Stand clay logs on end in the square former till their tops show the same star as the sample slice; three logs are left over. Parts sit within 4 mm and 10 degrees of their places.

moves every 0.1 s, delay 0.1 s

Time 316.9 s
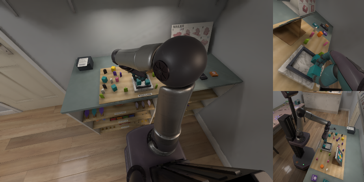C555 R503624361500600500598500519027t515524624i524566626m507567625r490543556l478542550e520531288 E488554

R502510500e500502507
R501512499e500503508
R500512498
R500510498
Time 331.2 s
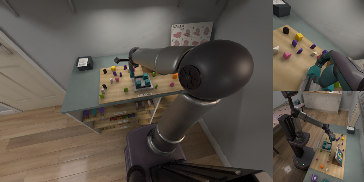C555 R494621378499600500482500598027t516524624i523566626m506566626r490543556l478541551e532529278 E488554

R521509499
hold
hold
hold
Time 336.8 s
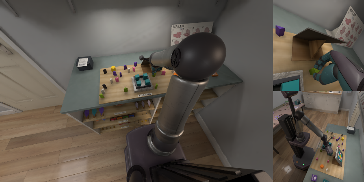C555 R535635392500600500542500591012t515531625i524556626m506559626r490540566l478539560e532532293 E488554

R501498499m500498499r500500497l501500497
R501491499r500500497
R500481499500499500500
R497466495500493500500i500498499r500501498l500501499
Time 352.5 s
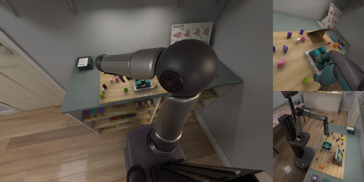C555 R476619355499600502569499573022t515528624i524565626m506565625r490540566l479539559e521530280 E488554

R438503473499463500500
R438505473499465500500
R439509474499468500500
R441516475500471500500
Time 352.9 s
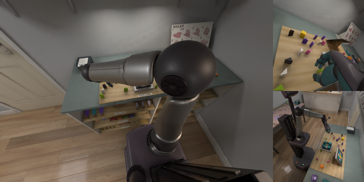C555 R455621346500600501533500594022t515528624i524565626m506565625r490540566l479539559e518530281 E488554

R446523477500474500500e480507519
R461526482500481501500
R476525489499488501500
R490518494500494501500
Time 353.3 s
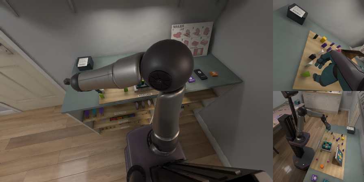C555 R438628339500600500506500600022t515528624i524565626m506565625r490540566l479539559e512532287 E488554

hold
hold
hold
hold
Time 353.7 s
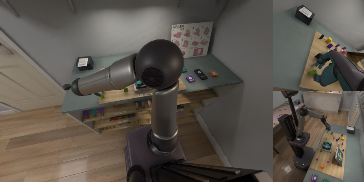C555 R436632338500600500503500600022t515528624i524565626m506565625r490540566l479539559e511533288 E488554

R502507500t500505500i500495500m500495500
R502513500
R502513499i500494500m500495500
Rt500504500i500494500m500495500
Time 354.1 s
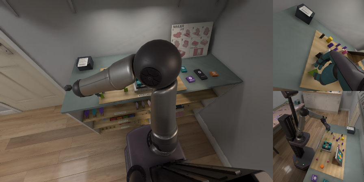C555 R437635338500600500503500600012t515533624i524560626m506560625r490540566l479539559e509534289 E488554

Rt500504500i500494500m500495500
Rt500504500i500494500m500495500
Rt500501499m500499499
Rt501505498i499498498m500497498r500500499l500500499
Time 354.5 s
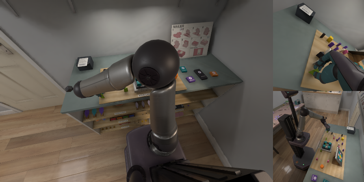C555 R437635338500600500503500600006t515534625i524554626m506557626r490540566l479539559e509534289 E488554

Rt501507498r500500497l501500497
R501498500t501506499i500500499
R502489500499499500500t500505499r500500497l501500497
R504478501500497500500i500498500r500501497
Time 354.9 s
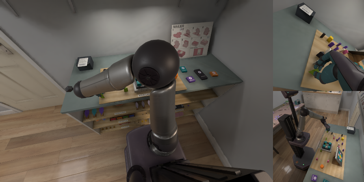C555 R437635338500600500502500600006t515535624i524555625m506557625r490540563l479539556e510533289 E488554

R513463505500488500500l500501498
R523454510500478500500
R533458514500471500500
R539468516500469500500
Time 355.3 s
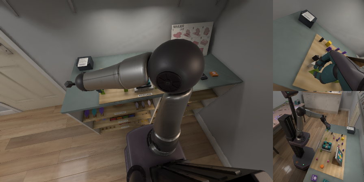C555 R443622341500600499483501599006t515535624i524555626m506557625r490541560l479540554e521530280 E488554

R540477517500469500500
R538484517501471500500t500506498i499498499r500501499l500500499
R535489517501472501500t500507498i499496499m500496499r500501498
R533493516501473501500m500495498l500501499
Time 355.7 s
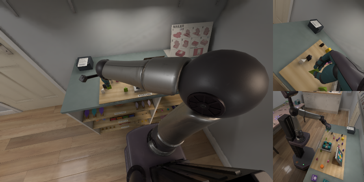C555 R455617346500600499451501587005t515536624i524554625m506557626r490541559l478540554e530528269 E488554

R532494516501474501500t500507498r500501498l500501499
R532496515501474500500
R532496515501473500500
R533497515501471500500
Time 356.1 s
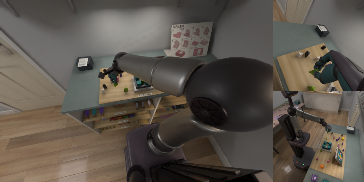C555 R465615351501600499428501569005t515535624i524554626m507557626r490542558l478541553e530528267 E488554

R539498518500466501500t500506498i499498499m499496498
R545499521500461501500t500508498i499497499
R553499525500457502500
R558499527501455502500
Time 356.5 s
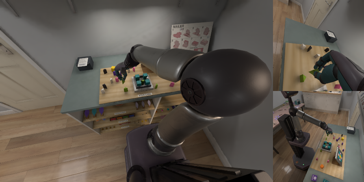C555 R479615358501600499406501535005t515536624i524554626m506557625r490542558l478541553e530528275 E488554

R562500528501457501500
R563502528500460500500
R553504523500469500500
R540506517499479500500
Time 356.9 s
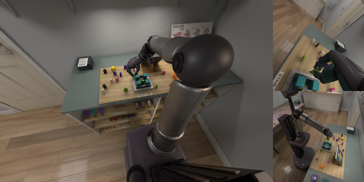C555 R498615367499600500400499490005t515536624i524554626m506557625r490542558l478541553e532532292 E488554

R523505508
R511502503t500505499i500498499m500497499
Rr500500501
Rt500505498l501499501
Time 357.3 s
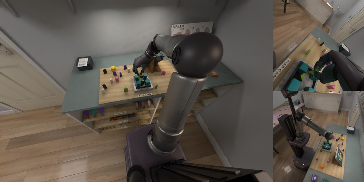C555 R504616369499600499402499481005t515535625i524554626m506557626r490542558l478541553e534534297 E488554

Rr500499501
hold
R500501499500499498500
R500504499500499496500
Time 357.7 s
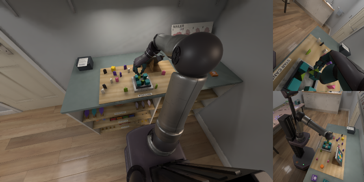C555 R504617369500600499402500481005t515535624i524554625m506557626r490541559l479540554e533534297 E488554

R499510499499499495500
R500518499
R500523499
R501524499
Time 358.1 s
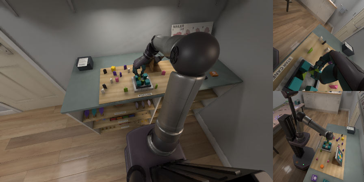C555 R504622369505600498402504480005t515535624i524554625m506557626r490541559l479540554e533534299 E488554

R501521499
R501518499
R501514500
R501509500
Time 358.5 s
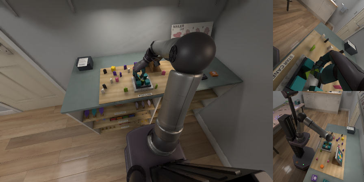C555 R504628369505600498402504480005t515535624i524554625m506557626r490541559l479540554e533535302 E488554

R501505499
hold
R501501499
hold
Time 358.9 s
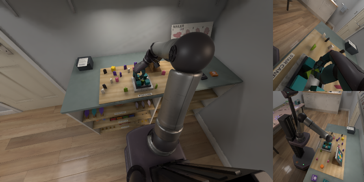C555 R504629369505600498402504480005t515535624i524554625m506557626r490541559l479540554e533536302 E488554

hold
Rt500503499i500499499m500498499
Rt500499500i500500501m500500501
Rt500498500i500502500m500502500
Rt500496500i500504500m500505500
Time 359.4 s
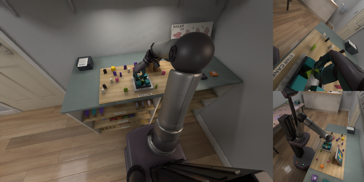C555 R504630370505600498402504480008t515534624i524555626m506558626r490541559l479540554e533536302 E488554

Rt500490500i501514499m500512499r500500502l500500502
Rt500490500i500515500m500512500r500498503
Rt500494500i499510500m500507500r500498503
Rr500499503l500500502
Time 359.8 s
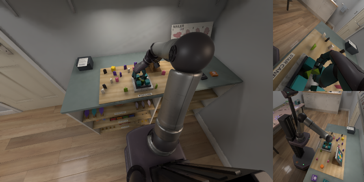C555 R504630369505600498402504480031t515524624i524569625m506570626r490540562l479540555e533536302 E488554

hold
Rr500500502l500500502
R499494499r500500502l500500502
R497485498500501500500
R486478495500504500500r500501501
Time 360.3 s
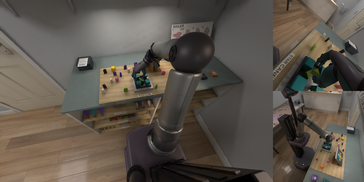C555 R504628369505600498402504480031t515524624i524570625m506570626r490540565l478540559e533535302 E488554

R468475489501508501500l501499501
R450478483501513501500
R439484479501517501500
R435490478501520501500
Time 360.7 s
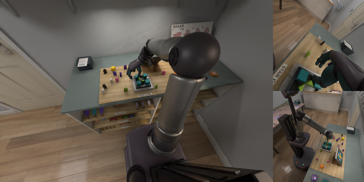C555 R490621365504600498400504492031t515524624i524570625m506570626r490540566l479539559e530532293 E488554

R434494478501522502500
R433497478501523502500
R433499478501524502500
R433501477501523502500
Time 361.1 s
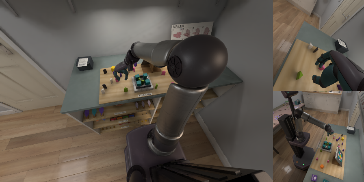C555 R468620358503600498402503518031t515524624i524570625m506570626r490540566l479539559e527530285 E488554

R434504477502523502500
R435511478502521502500
R437519479502519502500
R448525483502515502500
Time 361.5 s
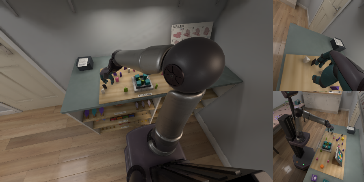C555 R446623352501600499409501542031t515524624i524570625m506570626r490540566l479539559e522530284 E488554

R465527488501511501500
R482523493
hold
R499506498
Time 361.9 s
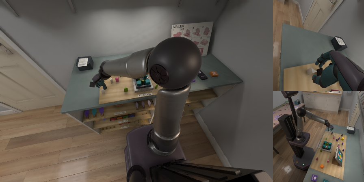C555 R437631348500600500414501550031t515524624i524570625m506570626r490540566l479539559e517532287 E488554

hold
hold
hold
R501506499t500504500i500495500m500495500
R501512499
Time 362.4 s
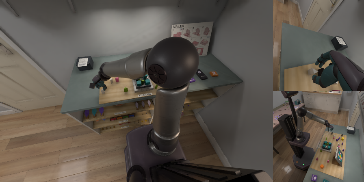C555 R437632348500600500414500550031t515524624i524570625m506570626r490540566l479539559e516532287 E488554

R502512499t500504500i500495500m500495500
Rt500504500i500495500m500494500
Ri500495500m500495500
R501500499t500504500i500495500m500494500
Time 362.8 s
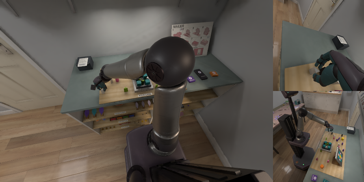C555 R437635348500600500414500550018t515529624i524563626m506562626r490540566l479539559e516532289 E488554

Rt500504500i500495500m500494500
Rt500504500i500495500m500494500
Rt500501500i500499500m500499499
R501498499t501505498i500498499m500498498r500500499l500500499
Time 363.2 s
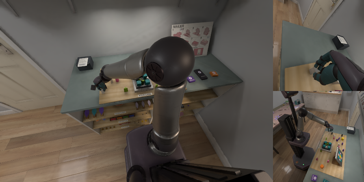C555 R437635348500600500414500550012t515531625i524558626m506557626r490540566l479539559e516532289 E488554

R502490499500501501500r500500497l500500498
R503479500500502501500t500507499i499497499m500496499l500500497
R512464504501505501500t500506499r500500497
R522455509501509500500
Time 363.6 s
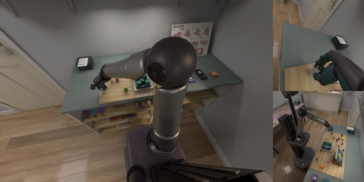C555 R437632348500600500414500552011t515531625i524558626m506557626r491540563l479539557e518531286 E488554

R537456516500514500500r499501498l500501498
R549463521500518500500
R557474525500520500500
R562482526500522501500
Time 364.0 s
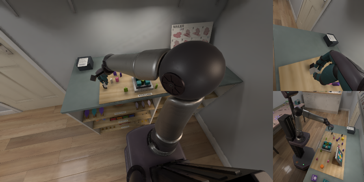C555 R449618354499600500424499564011t515531625i523558626m506557626r490541561l478540555e524529276 E488554

R564489527500523501500
R565494527501524500500
R564497528501524500500
R564499528501524500500
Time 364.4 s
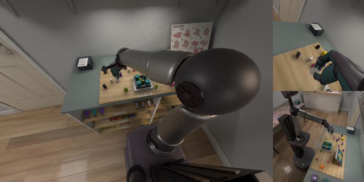C555 R470615363499600501443498582011t515531625i523558626m506557626r490541561l478540555e528528271 E488554

R564500528501523500500
R565500528501521500500
R565500527501519500500
R562501526500517500500
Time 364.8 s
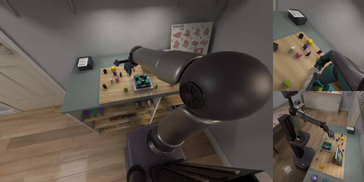C555 R490615373499600502466497594011t515531625i523558626m506557626r490541561l478540555e529528270 E488554

R551503521500513499500
R537505516500508499500
R521504509
R510502504501502500500
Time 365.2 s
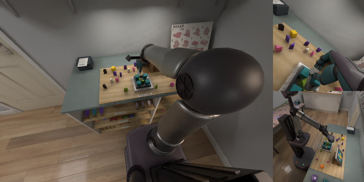C555 R506616380499600502479498598011t515531625i523558626m506557626r490541561l478540555e528528273 E488554

hold
hold
hold
hold
